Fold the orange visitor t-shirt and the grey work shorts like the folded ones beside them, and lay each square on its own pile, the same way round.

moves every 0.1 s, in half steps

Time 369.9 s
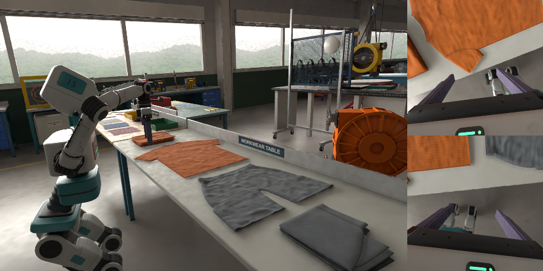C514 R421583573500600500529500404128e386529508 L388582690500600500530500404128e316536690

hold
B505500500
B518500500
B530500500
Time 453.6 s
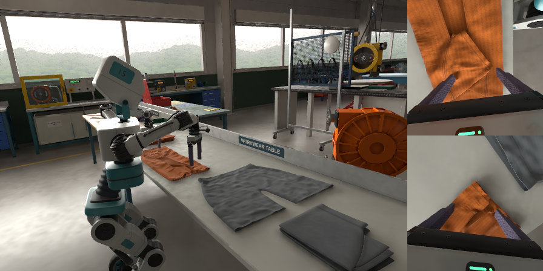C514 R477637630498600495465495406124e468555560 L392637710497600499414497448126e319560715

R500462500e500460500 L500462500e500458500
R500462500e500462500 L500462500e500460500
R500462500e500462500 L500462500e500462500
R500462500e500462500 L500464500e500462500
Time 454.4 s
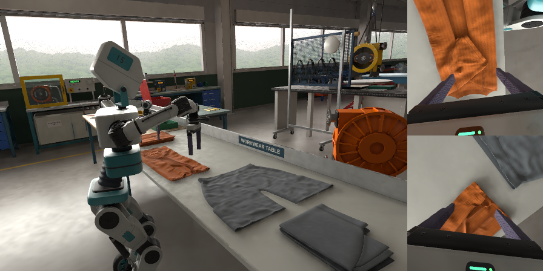C514 R477620630498600495465495406124e468538560 L392620710497600498414497448126e319543715

R500466500e500464500 L500464500e500464500
R500466500e500464500 L500464500e500464500
R500468500e502466500 L500468500e500464500
R500478500e501472502 L500480500e501466502
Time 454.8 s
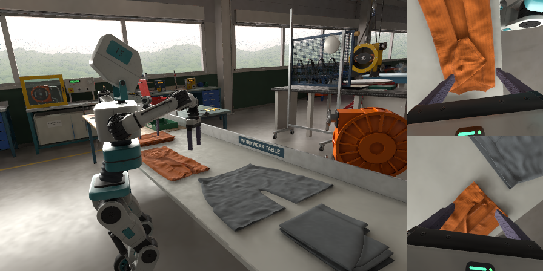C514 R477612630498600495465495406124e468530560 L392612710497600498414497448126e319535715

L500492498
hold
hold
L500498502
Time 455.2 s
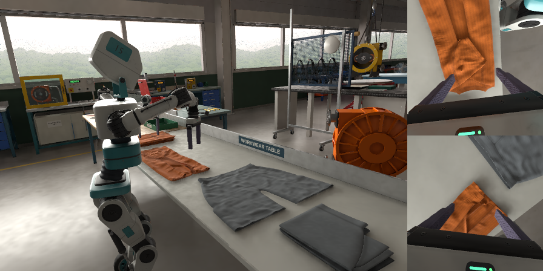C514 R477611630498600495465495406124e468529561 L392611710497600498414497448126e320533715

hold
B499500501
B498500510
B496500527
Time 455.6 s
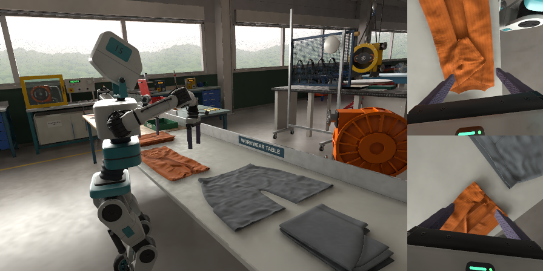C514 R477611631498600495466495406124e468529561 L390611710497600498415497447126e318533714

R498498501 B494500544
L496500501 B493500556
R498498501 B492499561
B492499558
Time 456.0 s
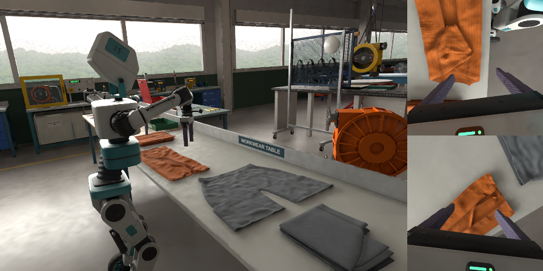C514 R466611647499600495481494402124e469529577 L368611712498600498424497435126e296533704

R500500500 B494500549
B496500535
B498500517
R503500497 L504500499
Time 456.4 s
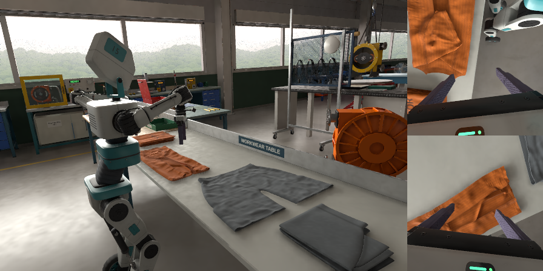C514 R457611657500600494492494400124e468529587 L353611710498600498432497427126e282533694

R503500497
hold
hold
hold
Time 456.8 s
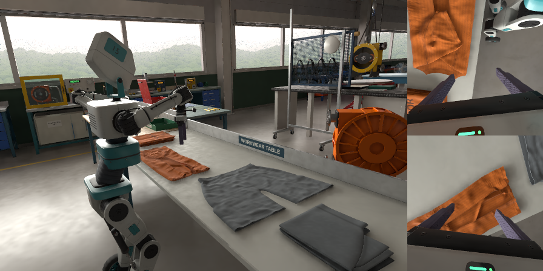C514 R458611656499600495492495400124e468529587 L354611710498600498432497427126e283533695

hold
R502500499 L506500499
R505502497500498500497 L512502501500498500497
R508504494500496500500 L522504501500496500500
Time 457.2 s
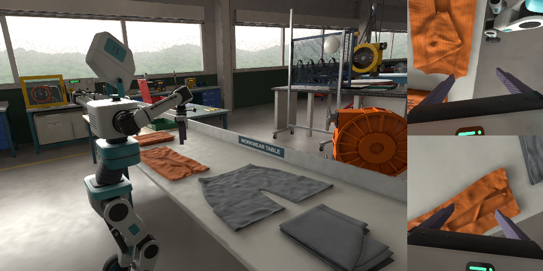C514 R458611656499600495493495400124e468529586 L356612710498600498433497426126e284534696

R511504490502496500500 L531504499500494500500
R513504487502494500500 L544506498500492498500
R518504484502492500500 L552508498502492499500
R521508482502492500492 L563508496502490499500
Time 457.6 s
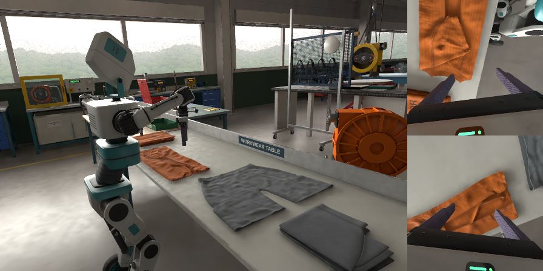C514 R462612653499600496498496400113e471529583 L366613710498600499437498422125e290540705

R523508481502490499486 L572510492500488498500
R524510477502488499500 L577512487500486498485
R526510475504488501494 L581512480502484499477
R526512475504486501500 L579514469502484499500
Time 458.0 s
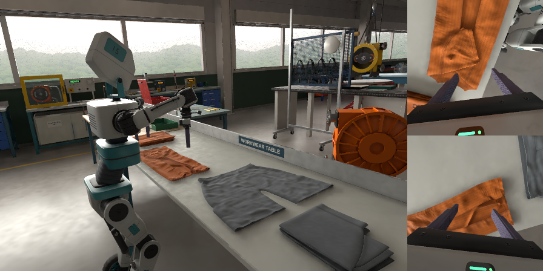C514 R467614648500600499507499400101e474530576 L383616706500600499446499416100e307558717

R528512476502486499494 L573514462502482499495
R526514477502488500500 L565514451502478499500
R522514476500488500494 L559516442500474500494e588540512
R522514476500490500500 L558516436500472500500e588514510
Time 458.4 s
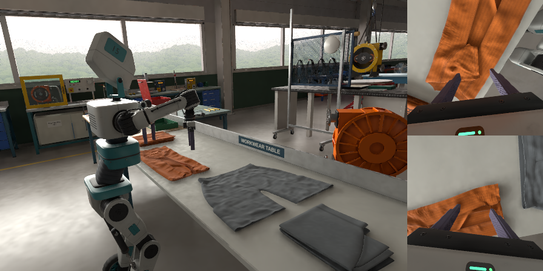C514 R473617643500600500517500401089e477532570 L397619695500600500462500408089e328571722

R521514478500490500494 L559514432500472500494e590498509
R521516478500490500500 L560514428499472498500e590496503
R521516480500490500494 L559514425499472498494e594498495
R519514482500490500500 L557516423498472500500e597498488
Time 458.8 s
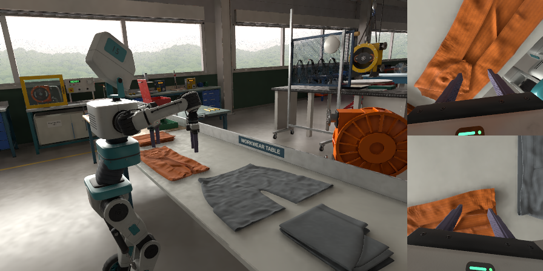C514 R477621638500600500524500403077e479534566 L410622679500600500482500402077e348571723

R519514482500490500494 L557516421500472500494e599496482
R516516483500490500500 L556516421500472500500e597502473
R514518485500490500496 L552516420499472498496e589494470
R514516485498490500500 L550516419499474498500e584496464
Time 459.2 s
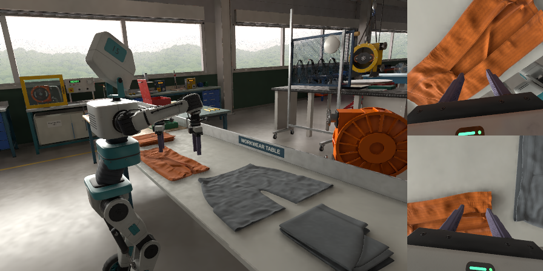C514 R481624635500600500532500405067e481536562 L422626662500600501503501400067e370570717

R514516485498490500496 L547514421499476498496e580506457
R513518487500492500500 L543516420498478500500
R511518488500492500496 L543516420498480500496
R511518488500492500500 L540518419498480500500
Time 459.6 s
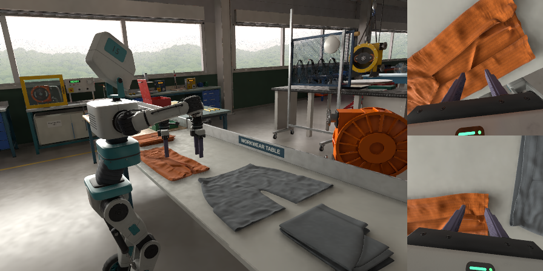C514 R483628632500600499538500408059e481539560 L432629644499600500520500402059e388573706

R511518488500492498496 L538518416500480498496
R511520488500492498500 L536518416500480498500
R509520490500490500496 L536516416499480498496
R508520492500490500500 L534516417498482500500
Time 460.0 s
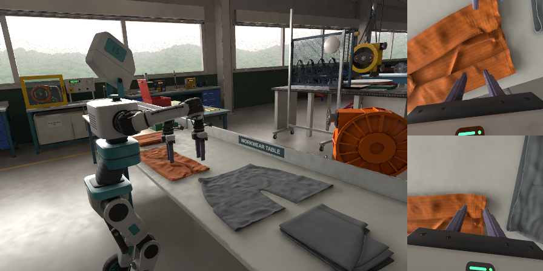C514 R486633629500600500545500411051e482541558 L440633626500600500535501406051e401576691

R508518492500492500497 L529516420498482500497
R506516491500494500500 L524516425500484498500
R504514493500494500500 L521514435500486498500
R503514495500494500500 L518512442499488498500
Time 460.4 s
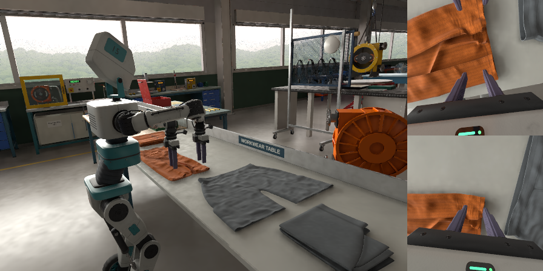C514 R487636628500600500549500413048e483543557 L445636610499600501546501411048e409578676

R503512497500496500497 L515510452499490498497e516498459
R502510499500498500500 L511508462498492500500
R502506499500498500500 L507506469498492500500
R500504500500498500500 L505504479
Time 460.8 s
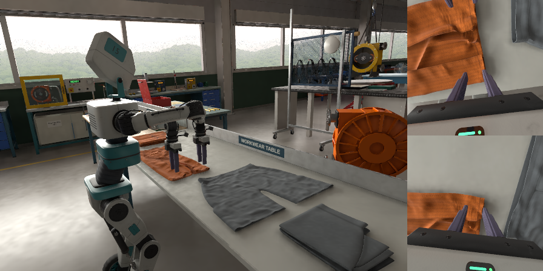C514 R487638627500600500551500414045e483544557 L447638602500600500551500414045e411579668

R500502500500498500500 L503502486500498500500
R500502500
L500500498
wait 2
R500506500 L502506500
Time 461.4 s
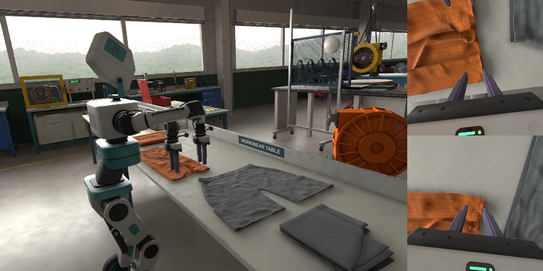C514 R487638627500600500552500414045e483544557 L448638601500600500552500414045e412579666

R500514502 L502514500
R498522501e499504504 L500522500
R498526501e499506504 L500528500500498498500
R499528504502500500500e501512506 L500530500
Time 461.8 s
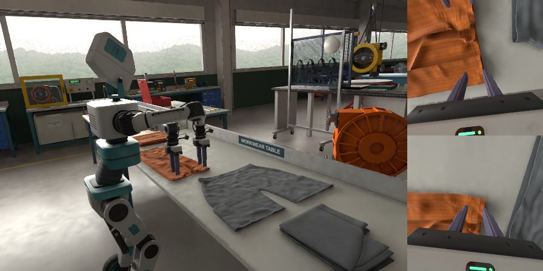C514 R487643627500600500552500414045e483546558 L448643601500600500552500415045e411581666

R499528504 L500528498
R500524502 L502522500
R500518502 L500516500
L500508500
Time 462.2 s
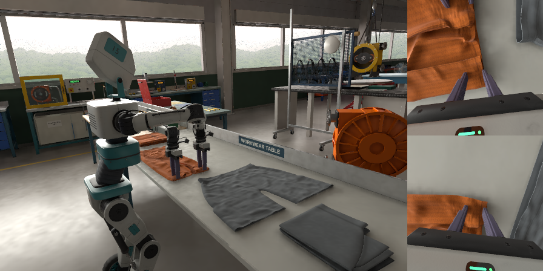C514 R487648628500600500552501414045e483549560 L448648601500600500552500415045e410583666

L500502500498500500497
L500502500500500500509
hold
L500500500
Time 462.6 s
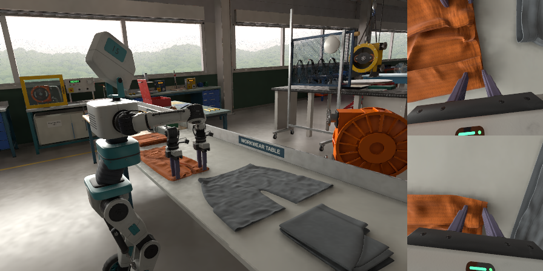C514 R487648628500600500552500414045e483549560 L448648601501600500552500415042e410583666

hold
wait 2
R500502500 L500502500
R500504500 L500506500
R500506500 L500508500
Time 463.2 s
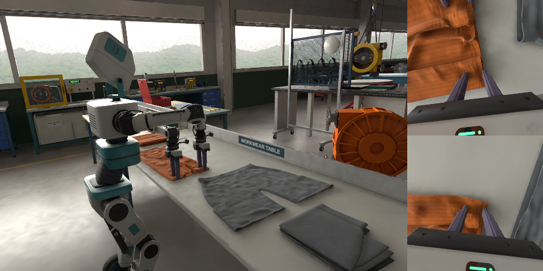C514 R487648628500600500552501414045e483549560 L448648601501600500552500415044e410583666

L500508500
R500506500
hold
hold
hold
hold
R500506500
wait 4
R498506500500500500494 L500506502500500502495
R498506501
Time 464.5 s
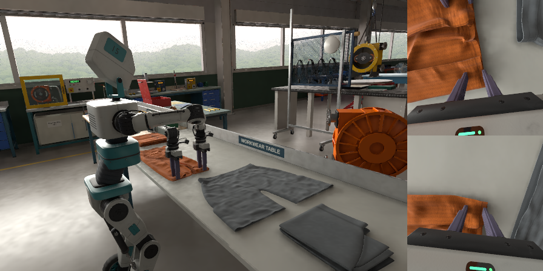C514 R487648628500600500552500414045e483549560 L448648601501600500552500415044e410583666

R497506503500500500490 L497508503500500500490
R497508503 L497506505500500500490
R497508503500500500496 L496506507500500500490
R497506503 L499508506500500500497
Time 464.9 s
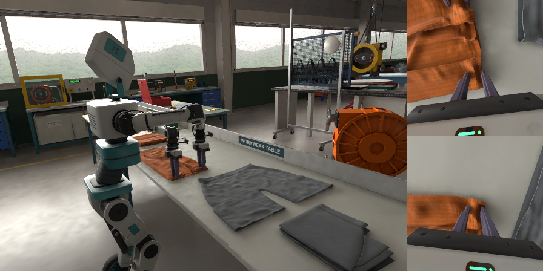C514 R487648629501600500552500414032e483549561 L448648601501600499552499415034e410584667

R497506503500500502495 L496508507501500502492
R497508505
R497508503500500500496 L498508508502500500490
R495506503 L496508507
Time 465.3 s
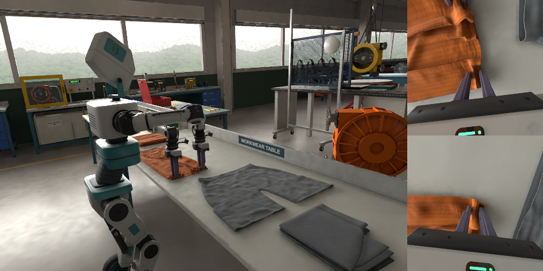C514 R486648630500600500552500414024e483549562 L447648602501600500552499415025e409584667

R497506503502500500495 L496508507500500500494
R497508503 L496508509
R497508503500500502496 L498506508501500502495
R497506505 L498508508
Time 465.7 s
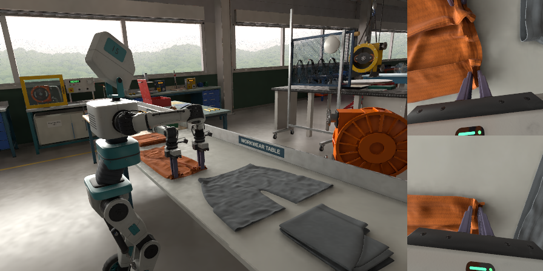C514 R486648630500600501552500414016e482549562 L447648603501600499552499415016e409584669

R497508505500500500495 L498508508502500500495
R497508503 L496506507
R495508503500500502493 L496508507502500500494
R495508505500500502493 L496508509500500502494
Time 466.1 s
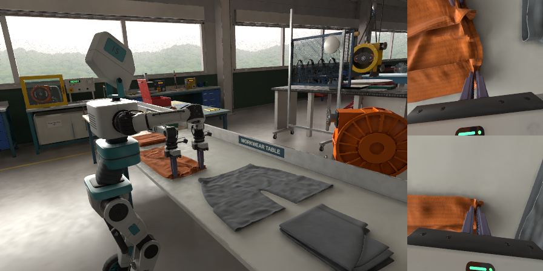C514 R485648631500600500552500414008e482549563 L446648604501600500552499414007e409584669

R497506505
hold
hold
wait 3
R498504500 L499506504
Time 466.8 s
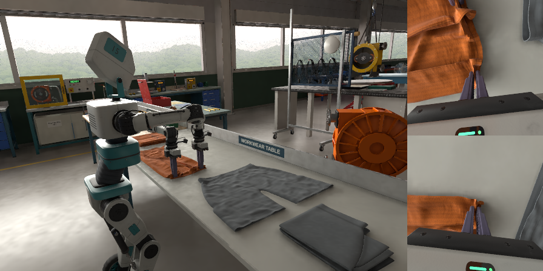C514 R485648632500600500552500414008e482549564 L446648604501600499552499414007e408584670

R498498500 L499500504
R500490500 L499492504502500500500
R500482500 L497484503
R500472498 L498472501502500500500
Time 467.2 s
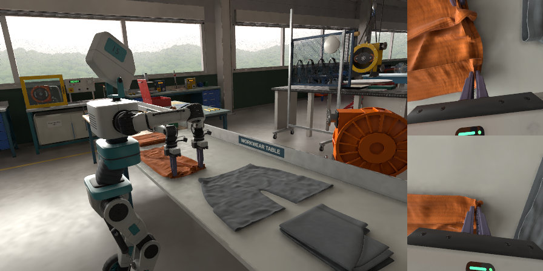C514 R484646632500600500552500414007e482548563 L446646605500600500552500415006e409583671

R500466498 L498466501
R502458499 L498458500
R500452498 L498452500
R500444500 L498446500501500502500e512464501
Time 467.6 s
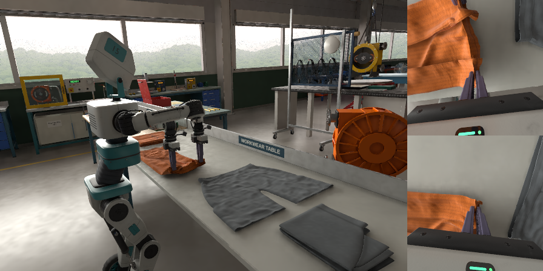C514 R485636631500600500552500414007e482544560 L445636605500600500552500415006e410580671

R499440498 L498440501e518440504
R499436498 L498436501e516426510
R500436500500498500500 L496434501e513430507
R498436500 L495434503e509430506
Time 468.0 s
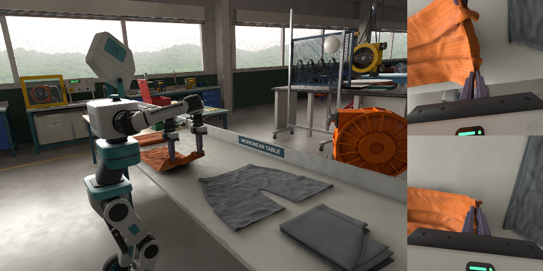C514 R484622631500600501552501415007e481537558 L444622605500600501552501415007e413565672

R496434499 L495436503e505440503
R496434499e497482495 L496436501e501446504
R498436500e491468496 L496436501e501440504
R498438500 L495436503e497438503
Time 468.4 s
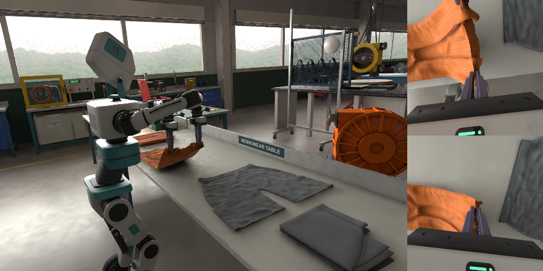C514 R484607631500600501552501415007e480531556 L443608606500600501552501415007e414552673

R495434503 L495434505e493432504
R493432504 L492432508e490440506
R492432508 L489432512e486442509
R489434514 L486434515e480438514
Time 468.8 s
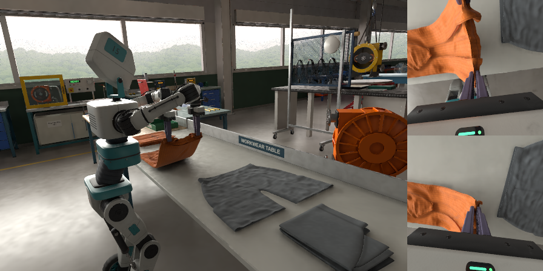C514 R482592632500600501552501415007e477524557 L441592608500600501552501415007e412538675

R485436519 L486436517
R482444523 L485444521
R480456526 L481454526e479464522
R478462534 L475462537e468456533
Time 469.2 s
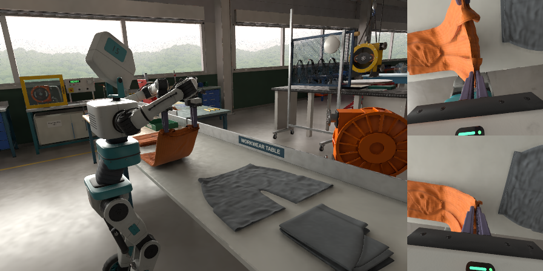C514 R478581638500600501552500415007e474519561 L438581613500600501552501415007e407529678

R471466545 L469466544
R465472553 L465472551
R464478557 L464478557e457480552
R464488555 L464488555e449472552
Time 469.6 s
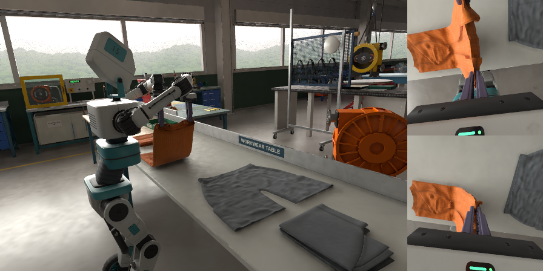C514 R471575649500600500552500415007e469516573 L430575624500600501552501415007e399523689

R465494551 L465494551
R471500547 L471498547
R473502543 L473502543
R477504538 L477504538
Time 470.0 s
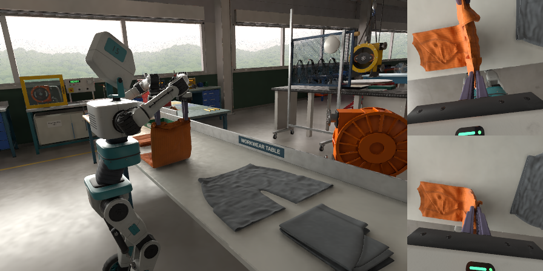C514 R464575659500600500552500415007e464517583 L423575634500600501552501415007e390522698

R480504532 L480502532
R486502525 L484502525
R489502520 L487502520
R491502514 L492502515
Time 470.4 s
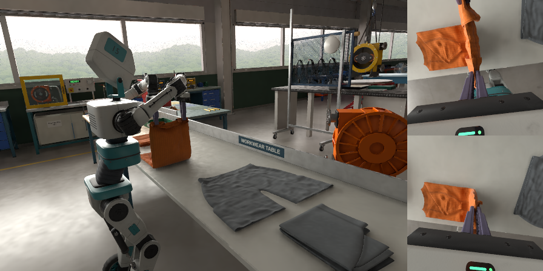C514 R461576664500600500552500415007e460518589 L420576640500600501552501415007e386524703

R494502509 L496502509
hold
hold
hold
hold
